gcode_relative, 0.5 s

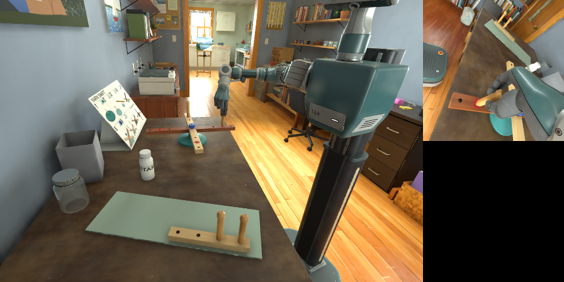R 206 -503 936, 3 1 -100, 50 86 3, 10, tips 15 35 124, 23 59 124, 6 61 125, -10 43 56, -22 42 51. Base. Camera 712 452 1318, -37 -81 -46, -91 40 3

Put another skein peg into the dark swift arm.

G91 G1 X-0.1 Y0.1 Z-11.2 A0.0 B0.0 C0.0 S0.0
